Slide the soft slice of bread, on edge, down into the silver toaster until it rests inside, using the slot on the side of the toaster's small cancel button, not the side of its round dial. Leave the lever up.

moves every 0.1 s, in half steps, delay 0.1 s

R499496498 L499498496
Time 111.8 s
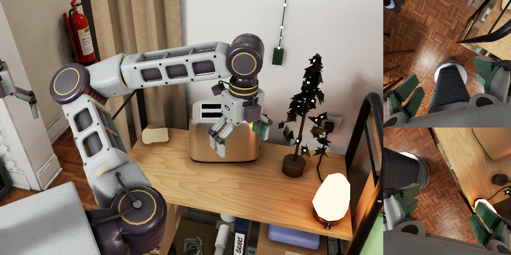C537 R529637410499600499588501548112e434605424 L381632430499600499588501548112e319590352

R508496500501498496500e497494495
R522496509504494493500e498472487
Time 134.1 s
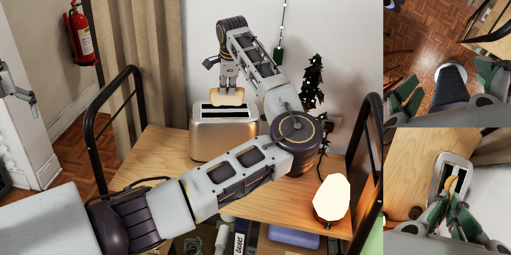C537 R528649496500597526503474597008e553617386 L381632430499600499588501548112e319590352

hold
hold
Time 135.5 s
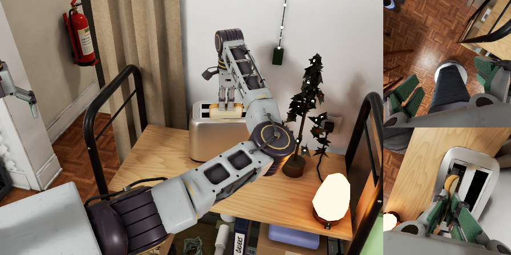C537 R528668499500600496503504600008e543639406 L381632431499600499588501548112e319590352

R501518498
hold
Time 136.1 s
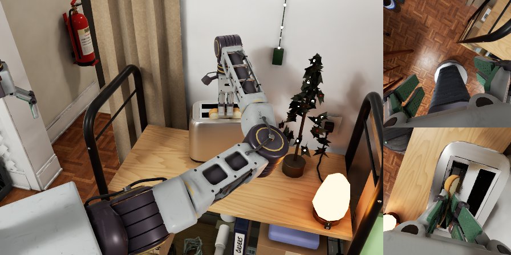C537 R528672500500600493503507600008e542641407 L381632430499600499588501548112e319590352

R499496496500500500517
hold
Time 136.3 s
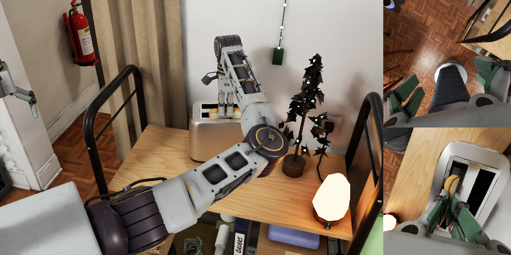C537 R528672500500600493503507600008e542641407 L381632430499600499588501548112e319590352

R501494496
hold
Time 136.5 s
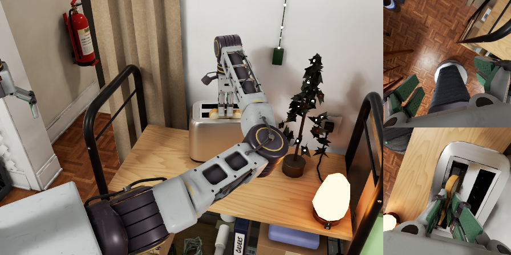C537 R528672500500600493503507600026e542641407 L381632430499600499588501548112e319590352

hold
hold
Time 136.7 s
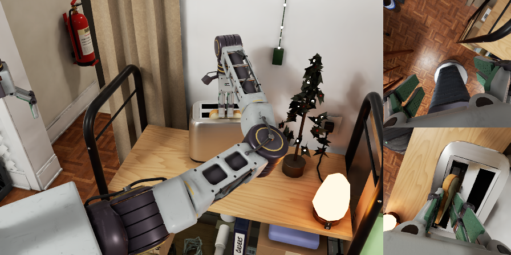C537 R529672500500600493503507600025e542641407 L381632430499600499588501548112e319590352

R499488496
R499474498
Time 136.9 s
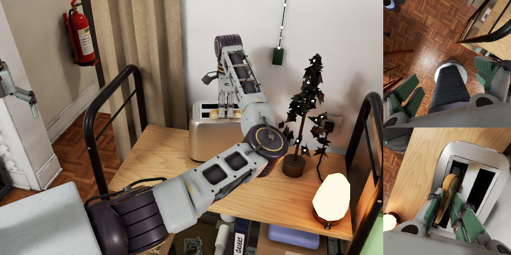C537 R529672500500600493503507600025e542641407 L381632430499600499588501548112e319590352

R499462498
R497464497e487500515
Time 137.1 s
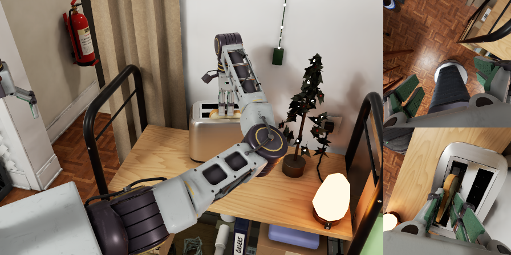C537 R529669500500600493503507600025e541641409 L381632430499600499588501548112e319590352

R497468497e490492512
R499470496e493488508
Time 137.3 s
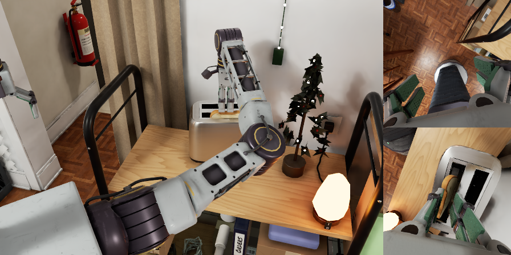C537 R528665500500600493503507600025e540640409 L381632430499600499588501548112e319590352

R499472496e496484507
R501472496e496484505
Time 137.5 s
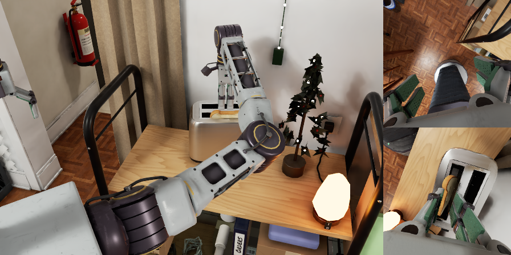C537 R528663500500600493503507600025e540638409 L381632430499600499588501548112e319590352

R499474496e498484506
R498478493e499488504
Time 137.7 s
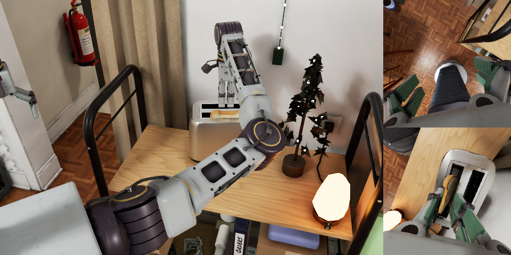C537 R529660500500600493503507600025e540636409 L381632430499600499588501548112e319590352

R499480491e501492502
R499480491e501490502
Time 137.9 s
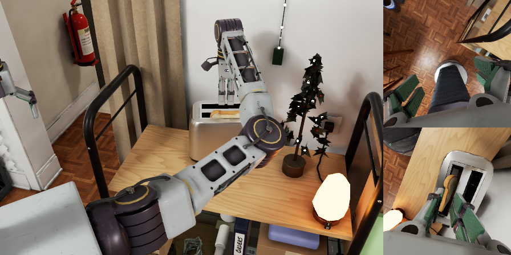C537 R528659499500600493503507600025e541635409 L381632430499600499588501548112e319590352

R499480491e499486502 Le505498504
R499482491e498488499
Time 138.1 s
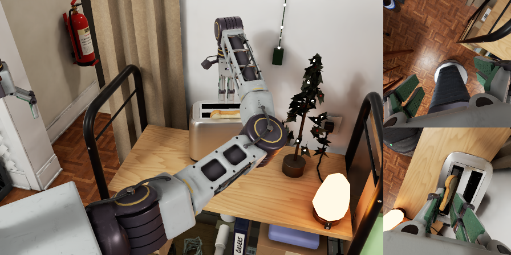C537 R528657499500600493503507600025e541633408 L381632430499600499588501548112e319590352

R501480490e499488502 Le505502504
R499478491e498486501 Le505502504
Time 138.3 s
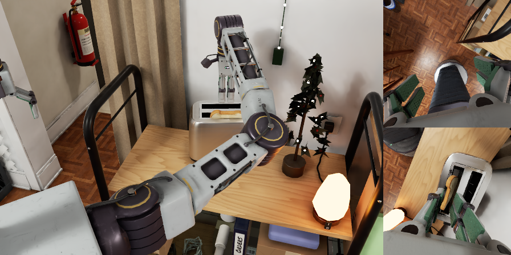C537 R528655498500600493503507600025e542632408 L381632430499600499588501548112e319589352

R500480492e496490501
R501482490e498490499
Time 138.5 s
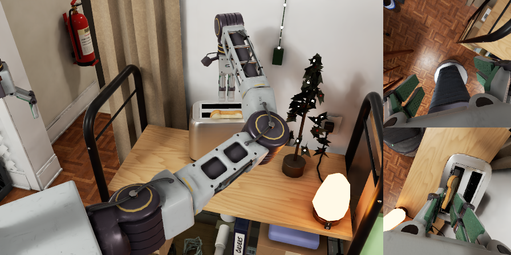C537 R528654497500600493503507600025e542630408 L381632430499600499588501548112e319590352

R499484489e501488498 Le505500504
R499484489e498488499
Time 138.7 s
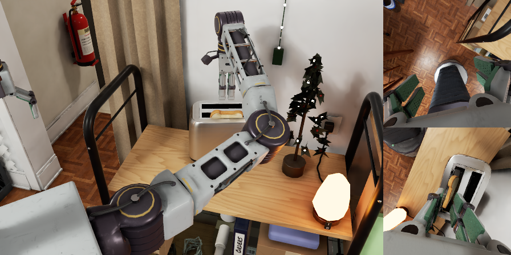C537 R529652497500600493503507600025e542629407 L381632430499600499588501548112e319589352

R499484489e499492498
R497484489e499492496
